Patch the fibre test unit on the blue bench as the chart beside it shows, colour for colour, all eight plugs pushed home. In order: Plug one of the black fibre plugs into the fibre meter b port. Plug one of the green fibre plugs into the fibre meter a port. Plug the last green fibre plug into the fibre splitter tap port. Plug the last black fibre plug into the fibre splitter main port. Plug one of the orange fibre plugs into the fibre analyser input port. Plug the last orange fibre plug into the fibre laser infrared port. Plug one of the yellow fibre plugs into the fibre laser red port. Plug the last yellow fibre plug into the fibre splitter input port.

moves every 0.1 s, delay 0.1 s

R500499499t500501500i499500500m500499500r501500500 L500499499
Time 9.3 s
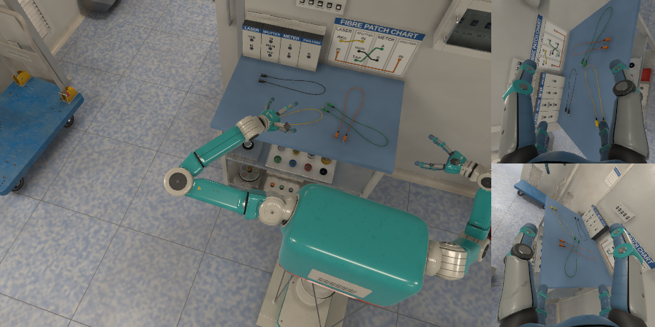C560 R669778417429529564569511572126t500427623i572500623m500572623r428500623e711822342 L537768452562547563555531422126t500573623i573500623m500427623r427500623e447758376

R500497499t500509500i491500500m500491500r509500500
R500495500t500512500i488500500m500488500r512500500
R500495500t500511500i489500500m500489500r511500500
Rt500508499i490500499m500490499r510500499
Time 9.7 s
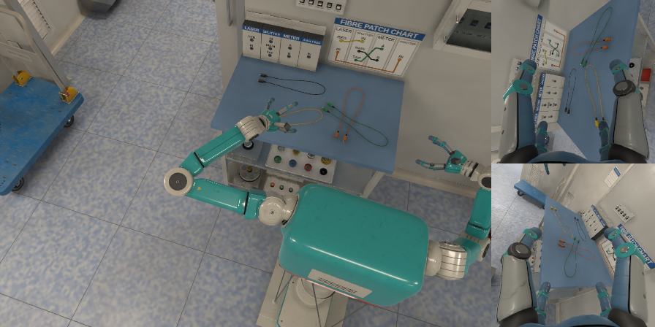C560 R669777417429529564569511572109t500439623i561500624m500561624r439500624e711821342 L537768452562547563555531422126t500573623i573500623m500427623r427500623e447758376

Rt500506500i490500500m500490500r510500500
Rt500505500i489500500m500489500r511500500
Rt500506500i488500500m500488500r512500500
Rt500507500i489500500m500489500r511500500
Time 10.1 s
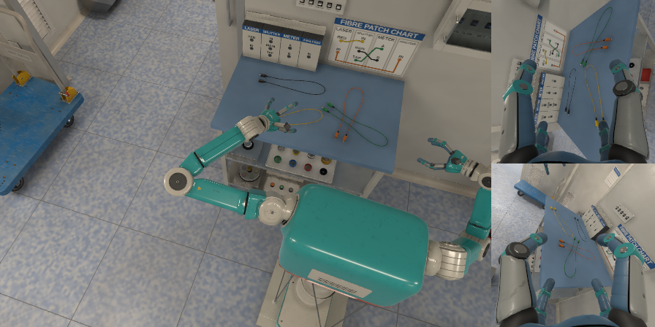C560 R669777417429529564569511572091t500446623i550500623m500550623r450500623e711821342 L537768452562547563555531422126t500573623i573500623m500427623r427500623e447758376

Rt500508500i489500500m500489500r511500500
R499497499t500508500i488500500m500488500r512500500
Rt500508500i488500500m500488500r512500500
Rt500508500i488500500m500488500r512500500
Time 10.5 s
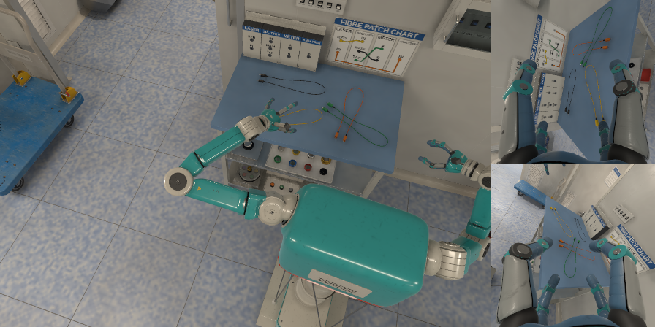C560 R669776417429529564569511572068t500455623i537500624m500537624r463500624e712821343 L537768452562547563555531422126t500573623i573500623m500427623r427500623e447758376

R500499499t500511500i493500500m500493500r507500500
Rt500512500i494500500m500494500r506500500
Rt500512500i496500500m500496500r504500500
Rt500504499i492500498m500492498r508500498
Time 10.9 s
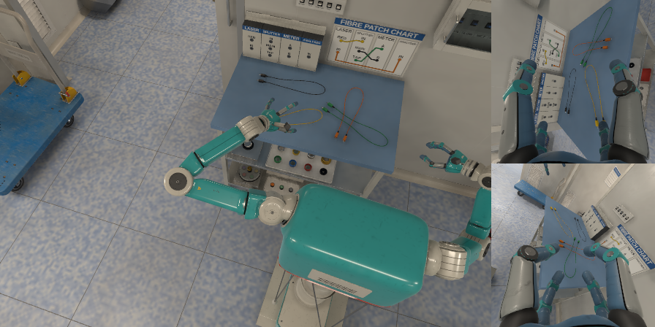C560 R669776417429529564569511572047t500468623i528500624m500528624r472500624e712821343 L537768452562547563555531422126t500573623i573500623m500427623r427500623e447758376

Rt500501500i498500500m500498500r502500500
R500498500t500504499i494500498m500494498r506500498 L500497500
R500493499t500513496i485500494m500485494r515500494e505491495 L500493500e499503503
R500486499t500504500i501500500m500501500r499500500e509481491 L500487499e499502506
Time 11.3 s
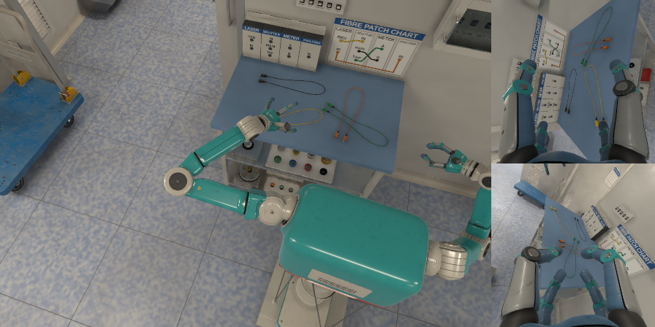C560 R669775417429529564569511572034t500474622i521500621m500521621r479500621e712820342 L537767452562547563555531422126t500573623i573500623m500427623r427500623e447759377

R499480499e510474489 L500480499e499497506
R499476499e510470491 L499476499e500493507
R500473499e509469494 L499473499e500490507
R500475500e506472495 L500475499e500488506
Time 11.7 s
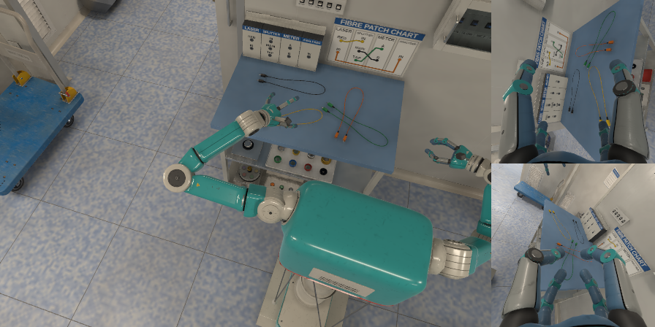C560 R669765416429529564569511572037t500474623i525500623m500525623r475500623e717807339 L537757452562547563555531423126t500573623i573500623m500427623r427500623e447756380

R500477500e505473495 L500476500e500486505
R500478499e504475495 L500478500e500486504
R500479499e503476495 L500479500e500487503
R500479500e503476495 L500479499e500486503
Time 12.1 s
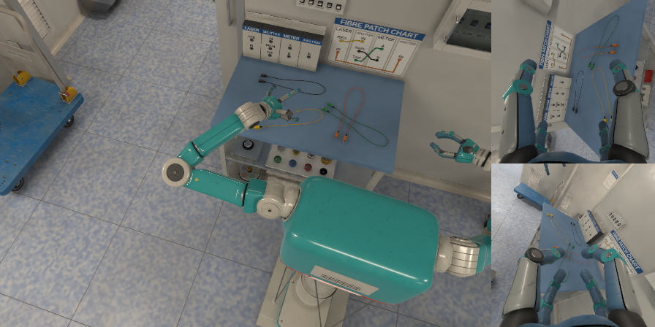C560 R669756416429529564569511572038t500474623i525500623m500525623r475500623e719795337 L537748452562547563555531423126t500573623i573500623m500427623r427500623e447750382

R500478500e503475496 L500478499e501486503
R499478499e503475496 L500478499e501487504
R499478499e504475495 L500478500e501487505
R500479499e504475495 L500479500e501488505
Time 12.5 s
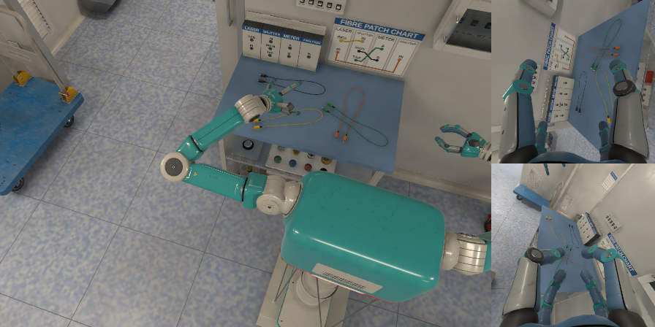C560 R669747417429529564569511572038t500474623i525500623m500525623r475500623e720784335 L537739452562547563555531423126t500573623i573500623m500427623r427500623e448744384

R500481500e504476494 L500481500e501491505
R500485500e503479493 L500485499e501494504
Re503486493 L500492499e502501504
Le501505503
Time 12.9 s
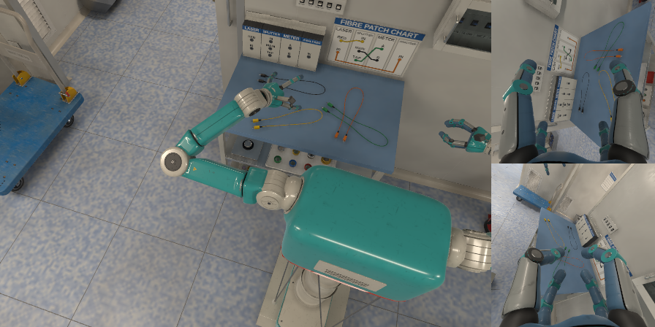C560 R669741417429529564569511571038t500474623i525500623m500525623r475500623e721777333 L537733452562547563555531423126t500573623i573500623m500427623r427500623e448741385

hold
hold
hold
hold
B500500502
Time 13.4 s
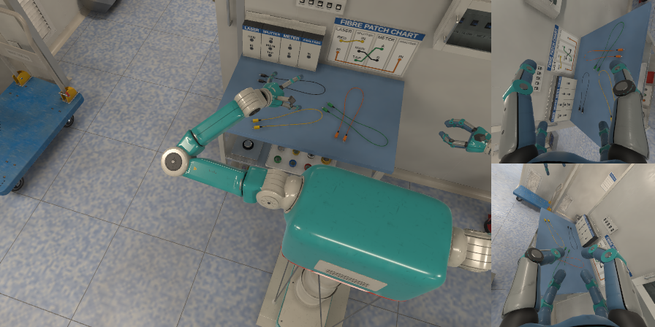C560 R669741417429529564569511572038t500474623i525500623m500525623r475500623e722775331 L537733452562547563555531423126t500573623i573500623m500427623r427500623e449742386

B500500506
B499500512
B499500519
B498501525
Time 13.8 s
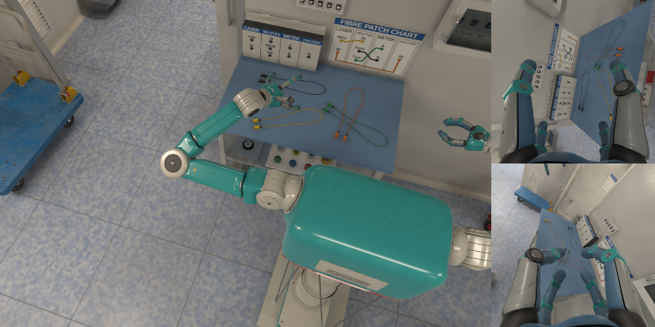C560 R668742418428529563568511573038t500474623i525500623m500525623r475500623e722775333 L535733451561547564557531424126t500573623i573500623m500427623r427500623e448742384

R499498499 B498501530
R499498500500499500500 L499499500 B498502536
B497503541
B497503546
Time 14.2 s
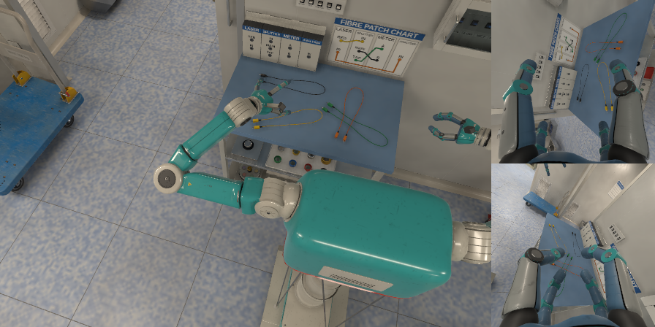C560 R658741425421529554559511580038t500474623i525500623m500525623r475500623e721775347 L523733444554547570564531430126t500573623i573500623m500427623r427500623e444742367

R500499499 L500498498 B497504551
B496506556
L499499500 B496507562
B496508567
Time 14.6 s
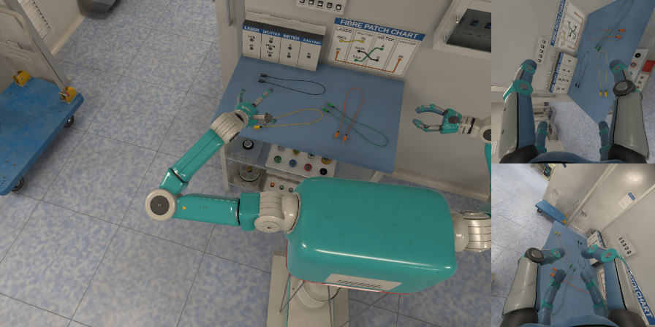C560 R647741432415529544548511587038t500474623i525500623m500525623r475500623e719775360 L510733433544547576573531439126t500573623i573500623m500427623r427500623e441742351

B496509571
R499499500 L500499500 B495511575
B495512581
B496514585
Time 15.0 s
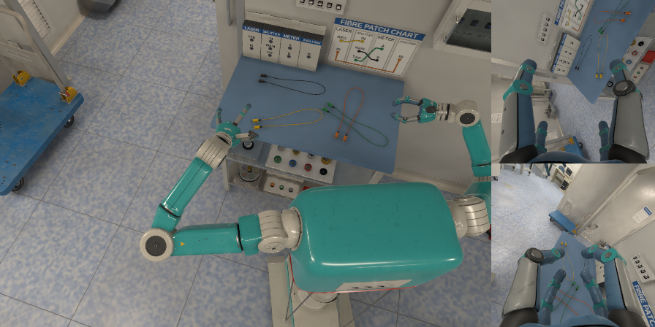C560 R628741439408529527531511594038t500474623i525500623m500525623r475500623e713775382 L493733414529547583583531453126t500573623i573500623m500427623r427500623e441743321

L500499499 B497515589
B498517592
B498518593
R499499500 B498520592
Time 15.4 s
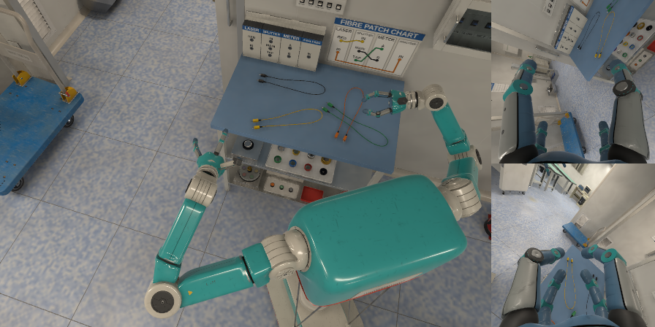C560 R602741443404529505508511599038t500474623i525500623m500525623r475500623e699775407 L477733387509547588591531474126t500573623i573500623m500427623r427500623e448743286

B498522592
B498524592
L499499500 B497526590
B496528590
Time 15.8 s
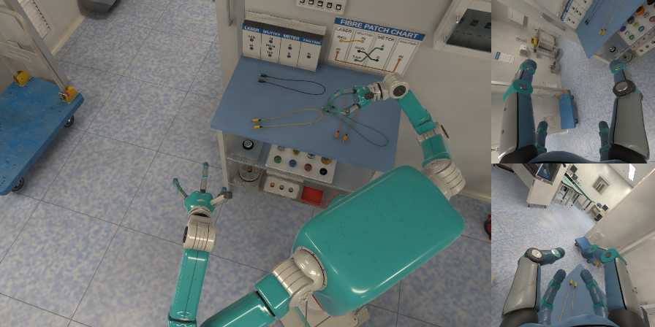C560 R570741442407529477480511597038t500474623i525500623m500525623r475500623e670775437 L467733353483547587595531501126t500573623i573500623m500427623r427500623e471743243

B496530590
B496532589
B496534586
L500499500 B495536584
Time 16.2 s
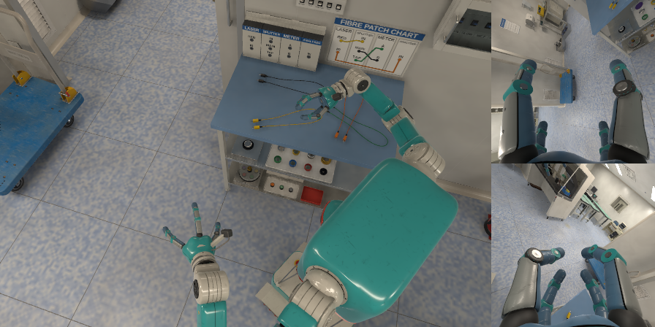C560 R546741434415529457458511590038t500474623i525500623m500525623r475500623e648775450 L465733324464547581592531523126t500573623i573500623m500427623r427500623e491743222

B495539576
B495541571
B494542575
B495544571
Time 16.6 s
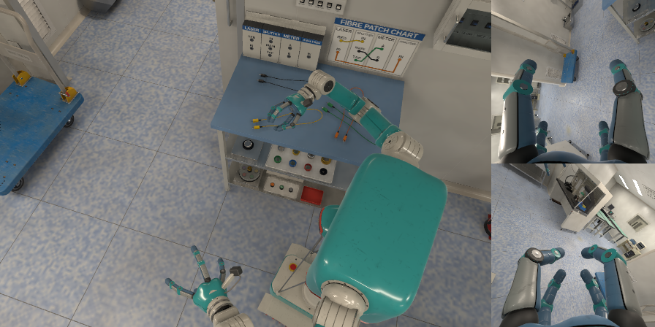C560 R520741419429529435435511575038t500474623i525500623m500525623r475500623e610775463 L472733291444547568583531547126t500573623i573500623m500427623r427500623e528743197

B495547564
L499499500 B494548558
B493550551
B493551560
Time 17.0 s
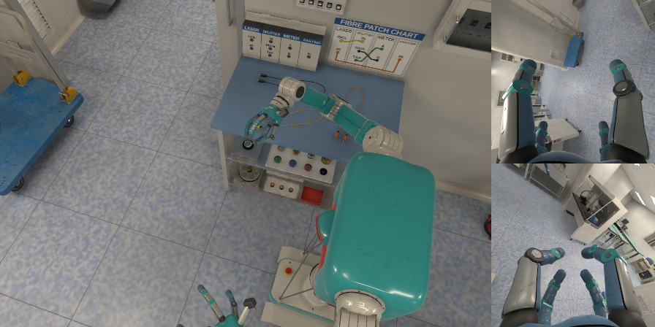C560 R505741407441529425424511564038t500474623i525500623m500525623r475500623e587775465 L479733273433547558574531560126t500573623i573500623m500427623r427500623e551743189

B493552566
B495554555
B496555550
B498557547
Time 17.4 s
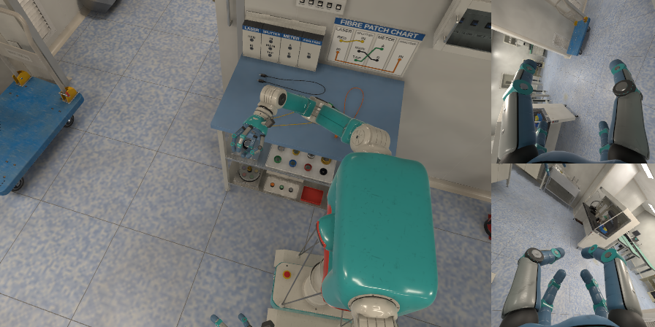C560 R496741393453529417415511552038t500474623i525500623m500525623r475500623e571775463 L490733257425547548564531570126t500573623i573500623m500427623r427500623e569743185

B499558541
B500559543
B502559546
B505560536
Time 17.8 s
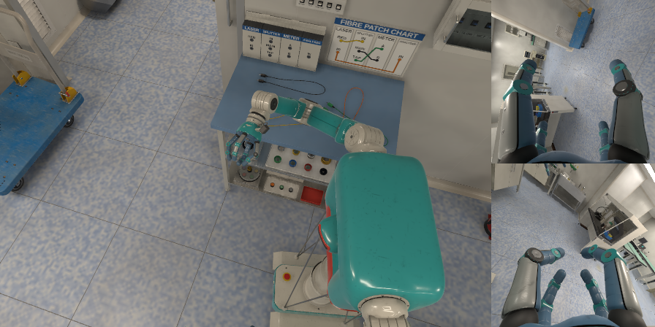C560 R493741385460529413411511544038t500474623i525500623m500525623r475500623e561775461 L498733249421547541558531575126t500573623i573500623m500427623r427500623e583743184

R499499499 L498500499 B507560509
B507560487
R503499504 L501497503 B507560483
B510559483
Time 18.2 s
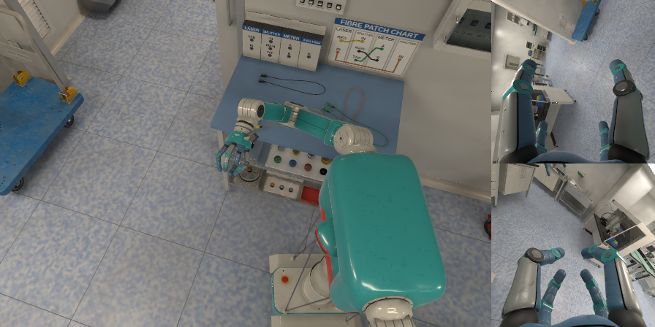C560 R488741379466529410408511538038t500474623i525500623m500525623r475500623e548775458 L501733243419547536553531579126t500573623i573500623m500427623r427500623e595742183

L501499499 B516559475
B523559460
R496500501500501500500 L496500502 B530557446
R499499502 B537556435
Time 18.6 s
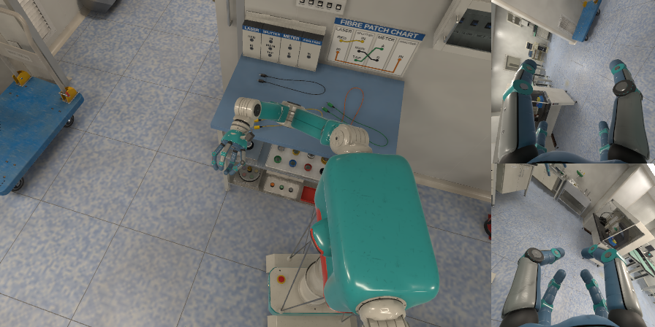C560 R483741380464529411409511540038t500474623i525500623m500525623r475500623e545775458 L494733244420547537554531578126t500573623i573500623m500427623r427500623e589742183

L500499500500501500500 B543554426
B548552420
B553550412
R500500501 L499499501 B557547406
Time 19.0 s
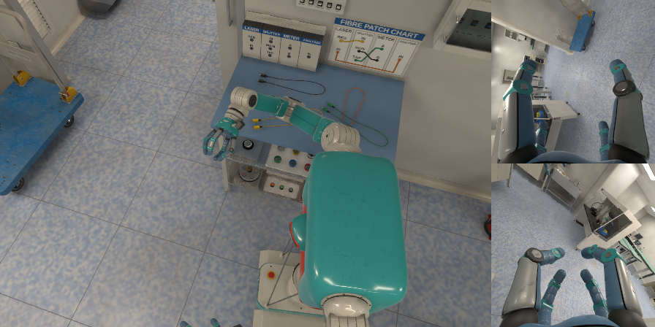C560 R472741397450529418417510554038t500474623i525500623m500525623r475500623e545775465 L463733261427547549566531568126t500573623i573500623m500427623r427500623e544742187

B562544401
R500499501 L500499501 B567540397
B570538391
B573535387
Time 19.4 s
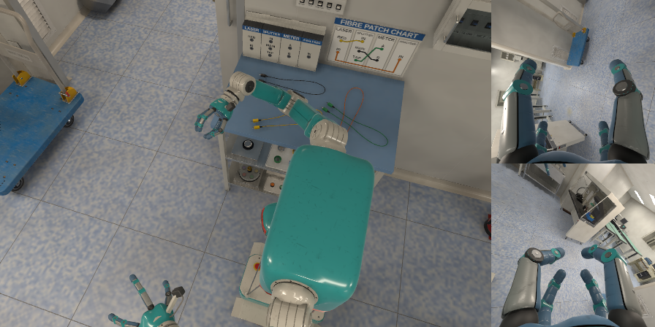C560 R464741418437529428427510568038t500474623i525500623m500525623r475500623e548775471 L431733286436547561577531556126t500573623i573500623m500427623r427500623e506742196

B574532387
L500499501 B574528388
R500500502 B573524386
R501499501 B572521386
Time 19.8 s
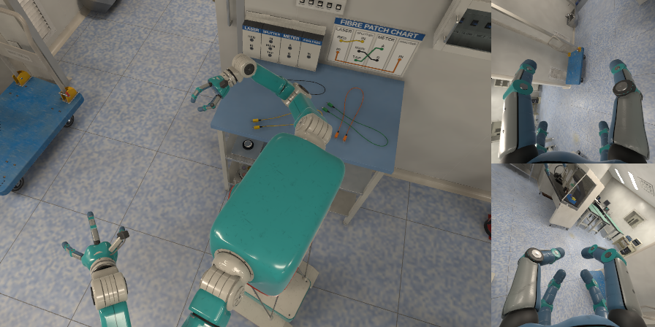C560 R458741452420529448448511585038t500474623i525500623m500525623r475500623e554775481 L390733334455547576589531533126t500573623i573500623m500427623r427500623e432742231

B571517388
R501499501 B568513391
B565509392
L502498500 B563505396
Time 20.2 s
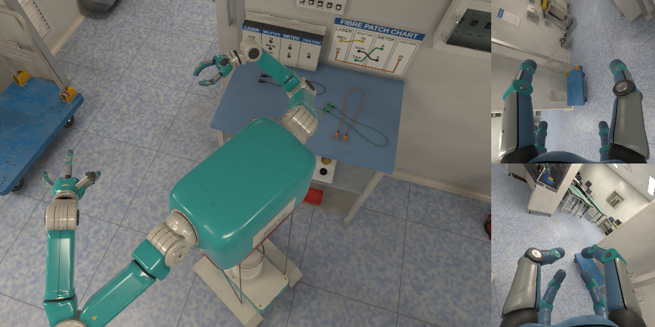C560 R459741478411529465467511594038t500474623i525500623m500525623r475500623e558775487 L368733376472547584594531514126t500573623i573500623m500427623r427500623e393742262

B561501401
B558498406
L501499500 B553496415
B549494429
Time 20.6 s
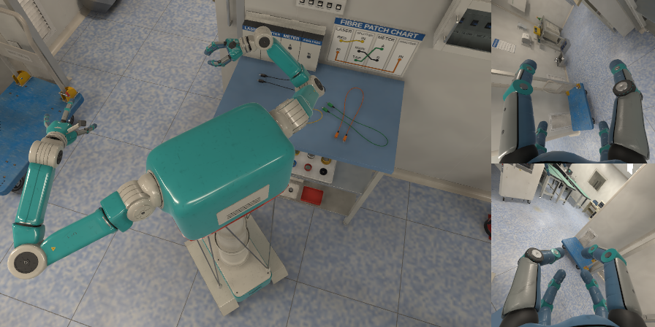C560 R471741506405529490492511599038t500474623i525500623m500525623r475500623e570775488 L357733432495547588594531489126t500573623i573500623m500427623r427500623e347741321

B544492445
L501498499 B538490460
R500499500 L501498498 B532489474
B526488493
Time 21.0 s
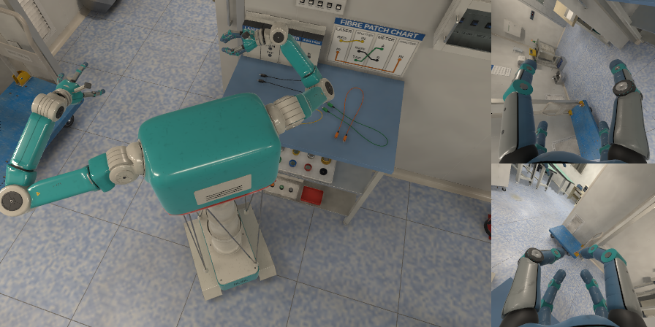C560 R483741521404529506510511599038t500474623i525500623m500525623r475500623e577775486 L358733467510547588591531473126t500573623i573500623m500427623r427500623e329742360

R499498498 L500499496 B519487503
B511487510
hold
hold
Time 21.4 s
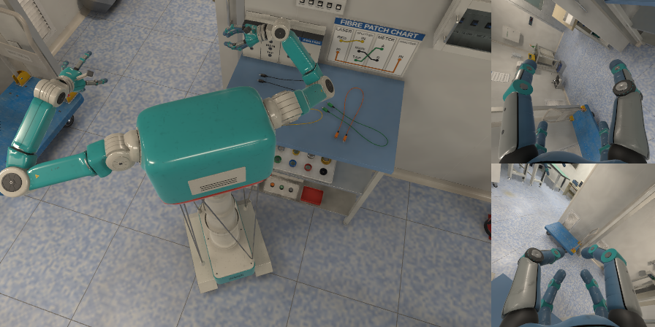C560 R482741526404529507511511599038t500474623i525500623m500525623r475500623e576775491 L357733473511547588591531472126t500573623i573500623m500427623r427500623e327742366

hold
hold
hold
hold
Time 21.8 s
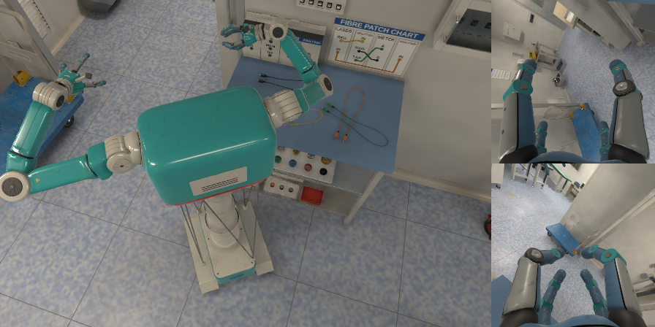C560 R481741526404529506510511599038t500474623i525500623m500525623r475500623e575775492 L356733472510547588591531473126t500573623i573500623m500427623r427500623e327742365

hold
hold
hold
B500500500
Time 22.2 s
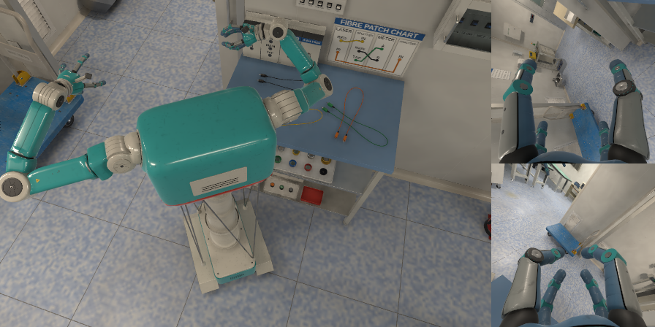C560 R481741526404529506510510599038t500474623i525500623m500525623r475500623e575775492 L356733472510547588591531473126t500573623i573500623m500427623r427500623e327742365

R501500500
R502505505502500499500
R504512510505501497500
R506521517508501496500e507501494
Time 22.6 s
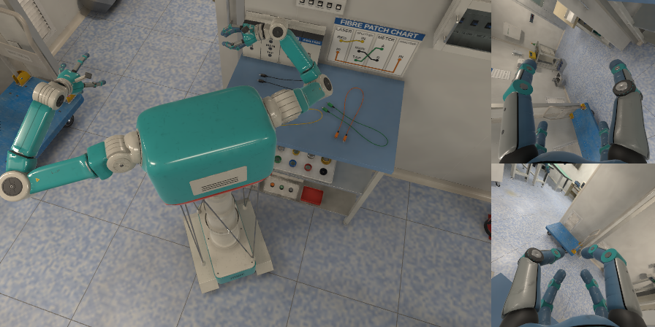C560 R482744528405530508510507599038t500474623i525500623m500525623r475500623e576776491 L356733472510547588591531473126t500573623i573500623m500427623r427500623e327742365

R509530523511501494500e510500492
R514539528513501492500e511501490
R519547530515500489500e512502489
R523553529516499487500e513501488
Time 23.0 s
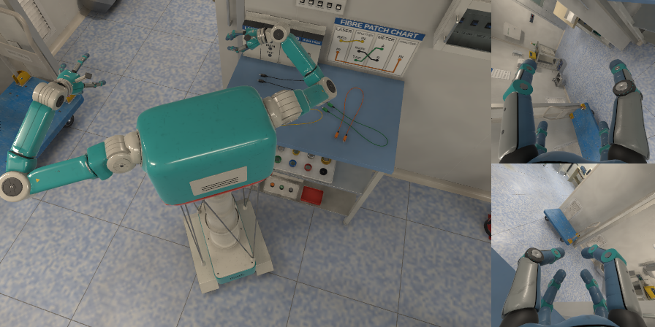C560 R489761540410540515510487599038t500474623i525500623m500525623r475500623e580776487 L356733472510547588591531473126t500573623i573500623m500427623r427500623e327742365

R528559527517498486500e513501487
R533562524517497484500e514501486
R536562520516495483500e513500487
R538559515514494483500e512499488
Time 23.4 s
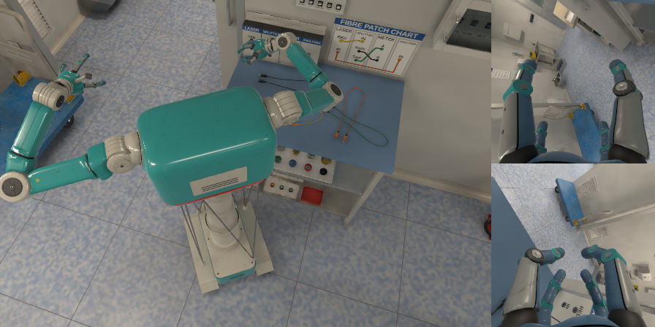C560 R501785549418554521502466594038t500474623i525500623m500525623r475500623e585777482 L356733472510547588591531473126t500573623i573500623m500427623r427500623e328742365

R537555510512494484500e511498489
R535548505510493485500e510498490
R531538502508494488500e507499492
R523528501506495491500e505499494
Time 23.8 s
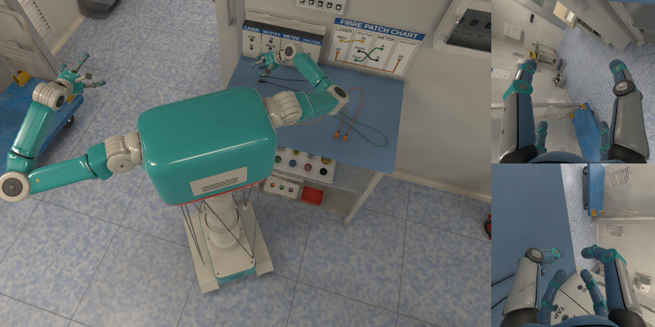C560 R518810552431569523481452586038t500474623i525500623m500525623r475500623e590776476 L356733472510547588591531473126t500573623i573500623m500427623r427500623e327742365

R515516500504497494500
R507506499
R502500500500500499500
R500499500
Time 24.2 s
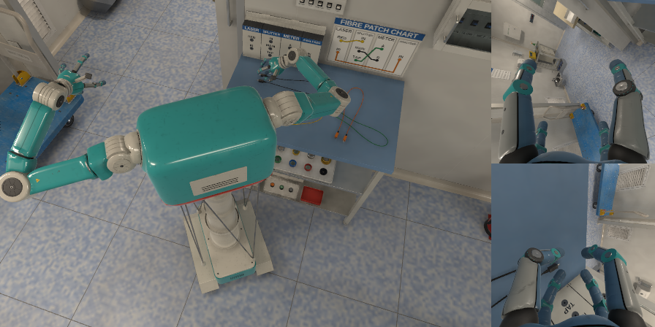C560 R523815552435572524476451584038t500474623i525500623m500525623r475500623e591776475 L356733471510547588591531473126t500573623i573500623m500427623r427500623e328742365

hold
hold
R494499499500497500500
R485500500500493500500
R478502501500488500500
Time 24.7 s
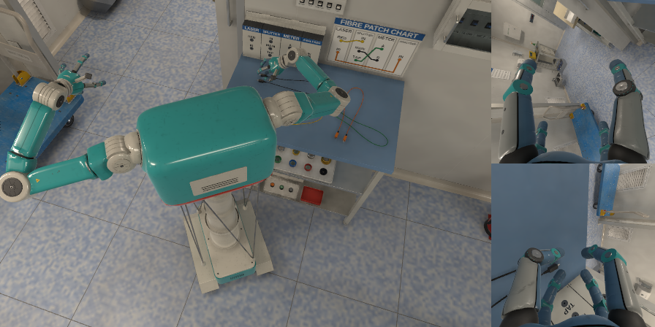C560 R521815552434572521473451583038t500474623i525500623m500525623r475500623e589777477 L356733471510547588591531473126t500573623i573500623m500427623r427500623e328742365

R474503501500485500500
R474503501500483500500
R474503500500482500500
R476503500500482500500
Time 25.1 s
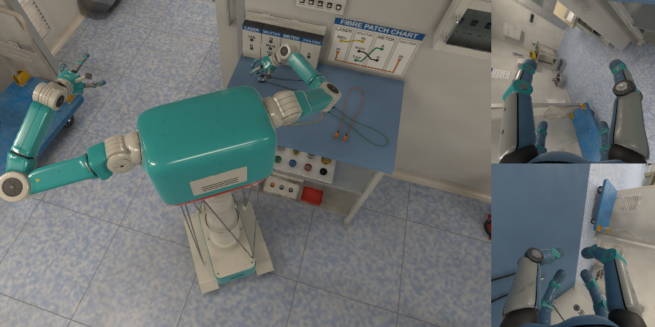C560 R510817553431572506455451575038t500474623i525500623m500525623r475500623e579778486 L356733472510547588591531473126t500573623i573500623m500427623r427500623e328742365

R477502500501482500500
R478502501501482499500
R478503501500482499500
R478503501500482500500
